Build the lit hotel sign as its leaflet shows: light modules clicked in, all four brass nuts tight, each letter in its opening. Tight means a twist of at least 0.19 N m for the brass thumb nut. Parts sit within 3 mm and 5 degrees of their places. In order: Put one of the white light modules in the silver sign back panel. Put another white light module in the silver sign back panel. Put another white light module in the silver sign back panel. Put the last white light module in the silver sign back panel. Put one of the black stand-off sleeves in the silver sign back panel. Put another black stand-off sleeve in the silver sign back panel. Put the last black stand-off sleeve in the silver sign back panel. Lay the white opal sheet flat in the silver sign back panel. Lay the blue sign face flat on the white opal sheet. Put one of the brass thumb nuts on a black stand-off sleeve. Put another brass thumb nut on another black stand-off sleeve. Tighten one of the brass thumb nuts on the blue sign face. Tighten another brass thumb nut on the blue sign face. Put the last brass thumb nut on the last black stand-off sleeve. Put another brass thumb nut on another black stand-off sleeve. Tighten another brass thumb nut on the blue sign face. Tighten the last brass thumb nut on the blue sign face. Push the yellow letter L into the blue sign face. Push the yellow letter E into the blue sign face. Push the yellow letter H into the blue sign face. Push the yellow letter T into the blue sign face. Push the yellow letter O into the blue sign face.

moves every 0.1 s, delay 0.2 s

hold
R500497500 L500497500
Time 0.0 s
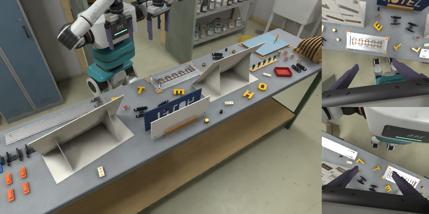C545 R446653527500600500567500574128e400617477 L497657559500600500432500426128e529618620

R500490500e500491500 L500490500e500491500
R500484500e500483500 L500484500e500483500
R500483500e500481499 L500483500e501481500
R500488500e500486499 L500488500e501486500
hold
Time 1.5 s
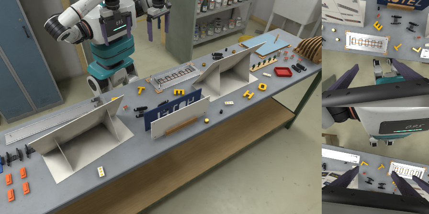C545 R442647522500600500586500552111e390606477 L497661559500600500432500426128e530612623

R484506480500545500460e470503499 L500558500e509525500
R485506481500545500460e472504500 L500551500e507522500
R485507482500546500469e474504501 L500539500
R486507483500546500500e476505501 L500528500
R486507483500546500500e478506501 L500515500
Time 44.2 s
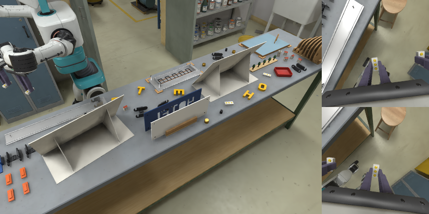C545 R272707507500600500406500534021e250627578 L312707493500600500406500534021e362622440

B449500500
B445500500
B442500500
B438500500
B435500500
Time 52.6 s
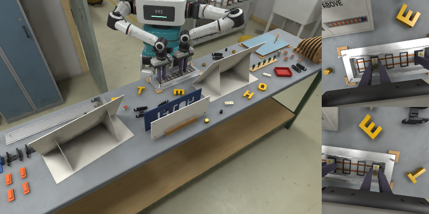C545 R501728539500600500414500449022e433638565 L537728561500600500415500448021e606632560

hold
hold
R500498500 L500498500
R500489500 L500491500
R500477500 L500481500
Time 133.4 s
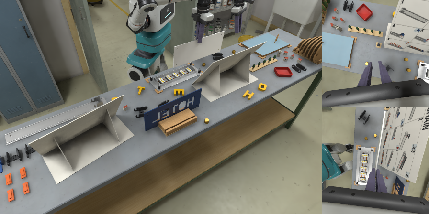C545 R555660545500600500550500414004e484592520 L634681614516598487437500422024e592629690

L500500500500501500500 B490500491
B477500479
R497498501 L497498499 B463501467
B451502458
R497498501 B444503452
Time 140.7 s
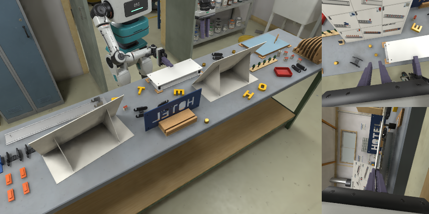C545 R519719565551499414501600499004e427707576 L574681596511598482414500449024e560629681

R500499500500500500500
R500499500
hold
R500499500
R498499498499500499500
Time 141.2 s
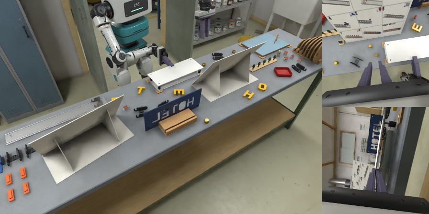C545 R520718566550500414501600501004e428707577 L574681596511598482414500449024e560629681

R496500497498499499500
R494501496498499499500
R495501496499500498500
hold
hold
hold
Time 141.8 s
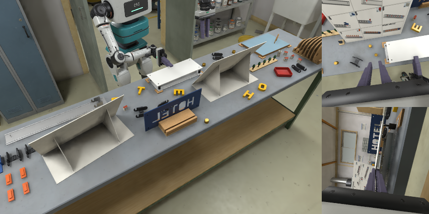C545 R518719564551498414502600499004e426707575 L574680596511598482414500449024e560629681

R502500502
R504499503501501499500
R505498504502501500500
R504498504
R503498503
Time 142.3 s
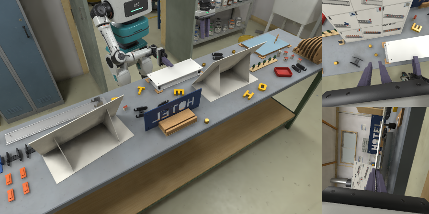C545 R519719565550499414501600499004e427707576 L574681596511598482414500449024e560629681

hold
hold
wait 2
R500500500499500500500
R500502500498500501500
R500503500
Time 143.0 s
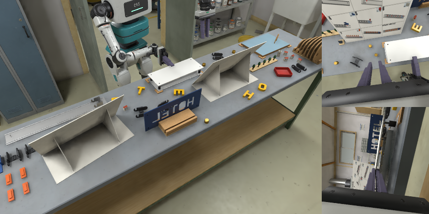C545 R520718566550500414501600501004e428707577 L574681596511598482414500449024e560629681

R500503500
R500502500
hold
hold
hold
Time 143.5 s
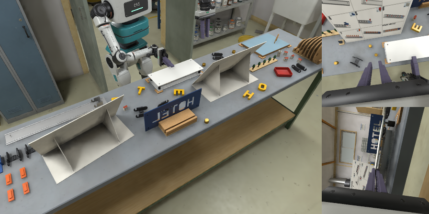C545 R520720566550500414500600500004e428707578 L574681596511598482414500449024e560629681

R500503500
R499507500
R499508500
R500506500500500501515
R500503500500500501510
hold
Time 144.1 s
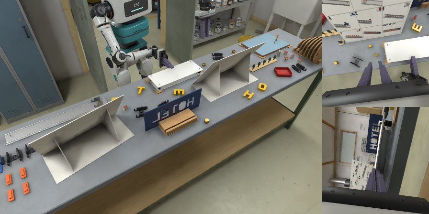C545 R520723566550500414500600500004e428708579 L574681596511598482414500449024e560629681

hold
R500500500
hold
hold
hold
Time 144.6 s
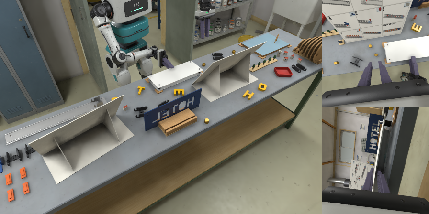C545 R520723566550500414500600500014e428708579 L574680596511598482414500449024e560629681

R495500509 L491500497501500500500
R489499519501500499500 L480500493502501501500
R485496524503500498500e488514516 L469500489503502501500
R484489522506501497527e481518521 L462501486504503502500
R485474512512501493500e478516519 L454502484505504502500
R489459499516501489500e479512515 L447502482506504503500
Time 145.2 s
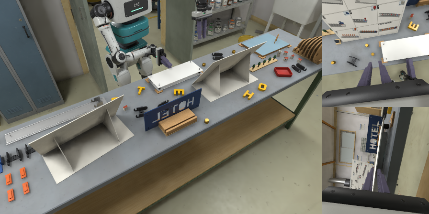C545 R516723573551501414501600502014e425711582 L566681593509598484413500450024e559629677

R491453485515500488500e484505502 L444502480506504504500
R492454473511499488500e490498487 L446503481506504504500
R495461460505500490500e491492475 L452503483506504503500
R498469451500501493500e490488470 L458503485505503503500
R500478444496501497500e487486468 L467502488503502502500
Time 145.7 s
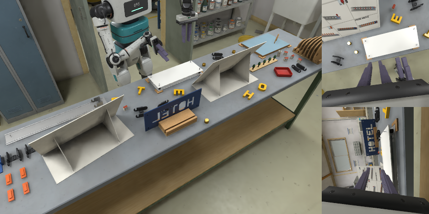C545 R510703570552514416518595526041e416716586 L538682583503600495410501457024e551626660

R501485441494502499500e485485468 L476502492501502501500
R502491441493502501500e486484470 L487500495500501501500
R502495441492502502500e486483473
R502499440493501503500 L500500500
R503501440493501503500
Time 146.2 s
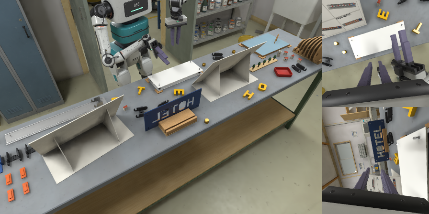C545 R510691540550506414524595520041e410708569 L522683578500600500408500460024e544626649

R503503440494501504500
R504506441495500505500
R504507441495500506500
R503509441496499506500e499483484
R502510442497499506500e501482485
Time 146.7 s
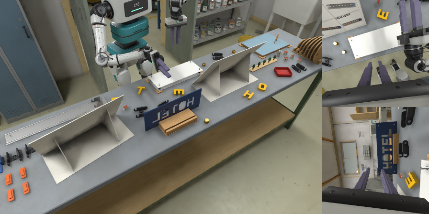C545 R512692507548498412518598508041e405700559 L522683578500600500408500460024e544626649

R501511443497499507500
R501512450498498507500
R501511457499498507500
R500509466499499506500
R500508475499499504500
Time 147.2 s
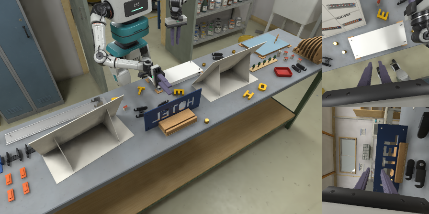C545 R513696476550498413506600501041e406691552 L522683578500600500408500460024e544626649

R501506488
R501503497
hold
R500500501501500501500
hold
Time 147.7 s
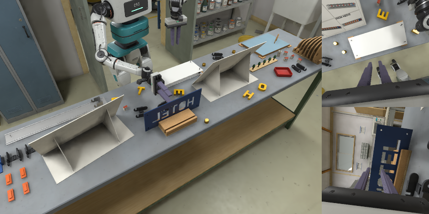C545 R513699465551499414501600499041e409689550 L523683578500600500408500460024e544626649

R500500500
hold
hold
R501500500
hold
R501500500
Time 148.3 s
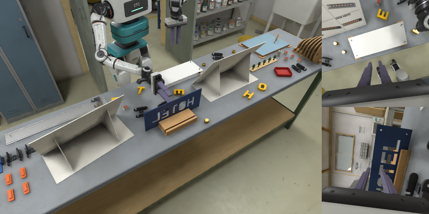C545 R513699465551500414500600500041e409688550 L522683578500600500408500460024e544626649

hold
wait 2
R504500494500499500500
R508500489
R510500487500499500500
R509501487
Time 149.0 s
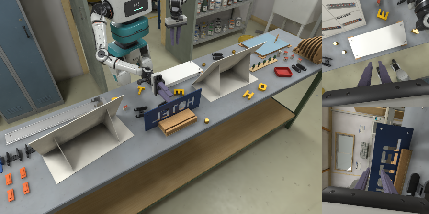C545 R514699463552500414500600500041e410688550 L522683578500600500408500460024e544626649

R507500488
R505500492
R502500496
hold
R500500500
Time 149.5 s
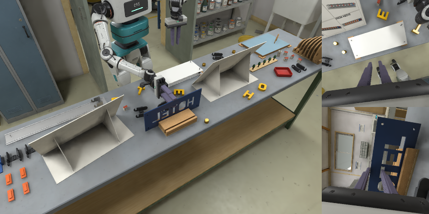C545 R518699457552500415500600500041e418686551 L523683578500600500408500460024e544626649

R500500500500500500484
hold
hold
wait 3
R500490500
R500478500
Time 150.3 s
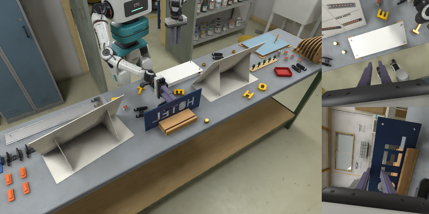C545 R518699457552500415500600500037e418686551 L522683578500600500408500460024e544626649

R499469503501501500500
R497468509504502501500e489486489
R495474519510503504500e486482487
R493479527514503507500
R490485535518502511500
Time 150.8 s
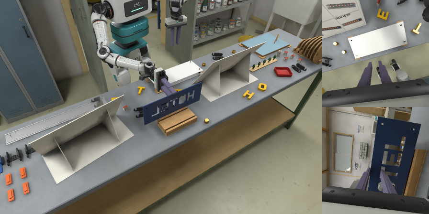C545 R517688460550506414498600506037e415682547 L523683578500600500408500460024e544626649

R486489541521501513500
R483495546523500514500
R480501550525500514500
R477507553525501514500
R476510555525501513500
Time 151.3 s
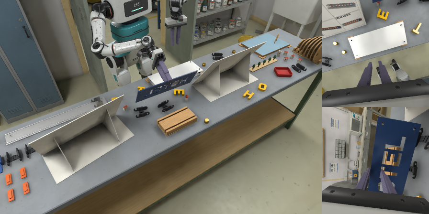C545 R510683481542548423477588542037e409671542 L522683578500600500408500460024e544626649

R475513555524501512500e506490498
R474513554523502512500
R473514554523502512500e504493499
R473515556523502511500e499488497
R473515556522503511500e495482495
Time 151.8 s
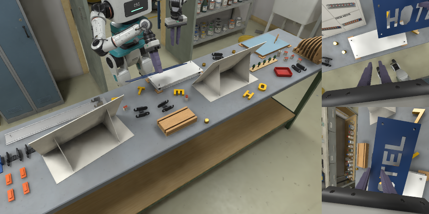C545 R496689511525585453461553575037e412665540 L522683578500600500408500460024e544626649

R473513554521504510500e493482495
R475511550520504510500e493484496
R478510543517503509500e494486497
R483507534514502507500e496489498
R488505526511502505500e498493499
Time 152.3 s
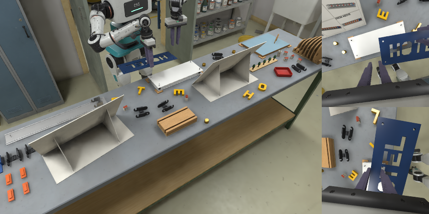C545 R482697540507599487459514590037e409658538 L522683578500600500408500460024e544626649

R493502514506502503500e498494499
hold
hold
hold
B500500503
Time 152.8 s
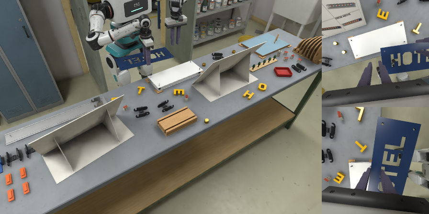C545 R478699549500600499460501592037e407654537 L523683578500600500408500460024e544626649

B500500513
B500500526
R501500501501500501500 L501500501 B500500540
B500500551
R501499501 L501500501 B500500561
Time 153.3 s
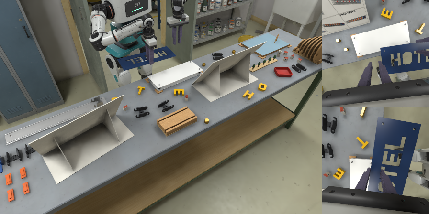C545 R484699551500600500455501589037e412654536 L527683583500600500410500455024e544626653

R501499501 L501500501 B500500568
B500500573
R500499501 L500500501 B500500574
B500500573
B500500569
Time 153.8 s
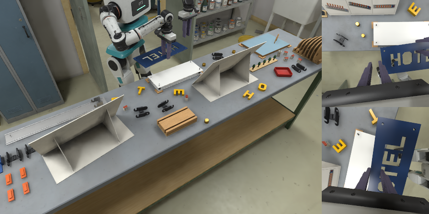C545 R511699567500600500435500576037e443654535 L545683609500600500424500435024e544626680

B500500563
B500500554
B500500543
L499500499 B500500531
R499499499 B500500517
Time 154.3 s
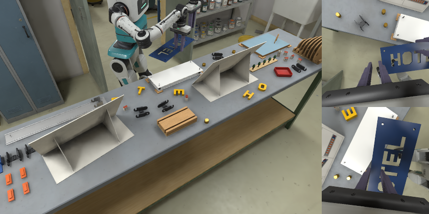C545 R532699589500600500419500558037e475654542 L555683637500600500442500419024e537626707

L500500498 B503500505
B511500500
R500500499 B523500499
B536500500
L502501500 B547500500
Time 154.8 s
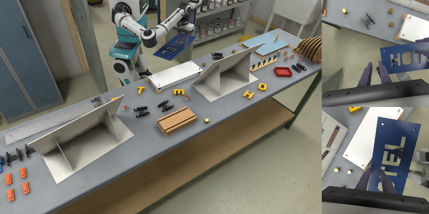C545 R537698592500600500416500554037e484654544 L558682641500600500445500416024e536626712

B556500500
B561500500
B563500500
B562500500
B559500500
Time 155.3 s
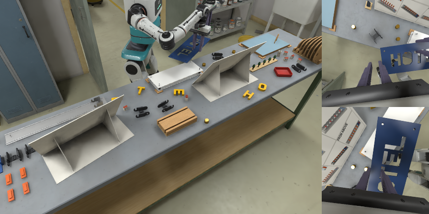C545 R565699585500600500416500555037e509654538 L586683634500600500445500416024e561626706

B553500500
B544500500
B533500500
B521500500
B508500499
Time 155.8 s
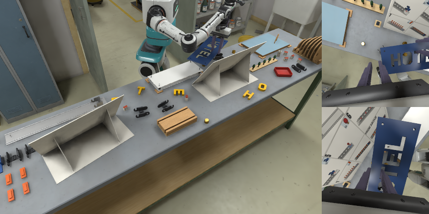C545 R594699579499600500416500555037e539654531 L615683627500600500445500416024e591626699

B498500491
B492500477
B488500462
R499500498 L499500498 B485501449
B482501439
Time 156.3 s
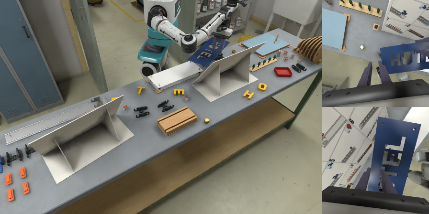C545 R591699574500600500419500558037e539654529 L615683622500600500441500419024e596626695

B480501432
B479501430
R499499500 B480502433
B482501439
B485501449
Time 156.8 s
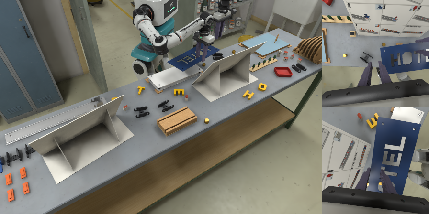C545 R560699556500600500435500576037e500654525 L594683597500600500424500435024e594626674

R501499500 B489501462
B493500477
R502499501 L502500501
R502500501
hold
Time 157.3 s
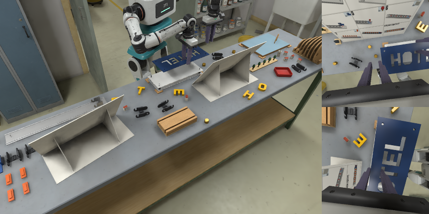C545 R539698550500600500447500585037e471654528 L579683585500600500415500447024e590626659

hold
hold
hold
hold
R494503495e490497497
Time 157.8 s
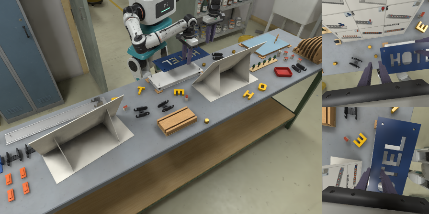C545 R540699550500600500447500585037e472654528 L579683585500600500415500447024e590626659

R488508490e482494495
R484516487e478498495
R483523487501501500500
R486528489
R491529493
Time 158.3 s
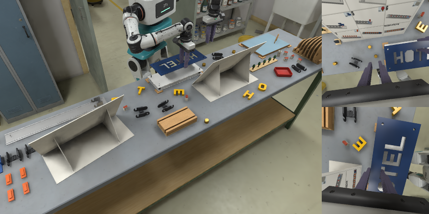C545 R535704546500600500447500585037e466653527 L579683585500600500415500447024e590626659

R495525497
R498518499
R500509500
hold
hold
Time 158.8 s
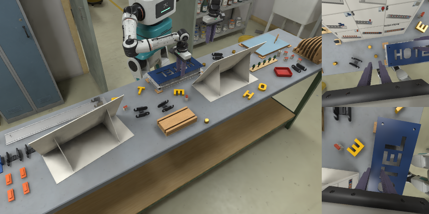C545 R531717543500600500448500585037e458659527 L580683585500600500415500447024e590626659

R500499500
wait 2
R501502500
R501505501
R501504501
R500501501
hold
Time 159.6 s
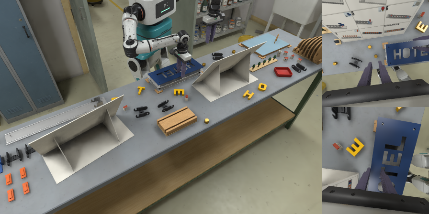C545 R532719543500600500448500585037e459659527 L579683585500600500415500447024e590626659

hold
hold
hold
R499499500
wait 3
R500501500
R500503500
R500504501
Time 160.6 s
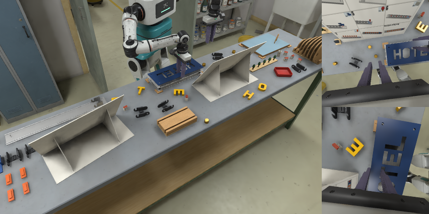C545 R532719543500600500448500585037e459660527 L579683585500600500415500447024e590626659

R500503501
hold
R500500500500501500500
hold
hold
R500502501
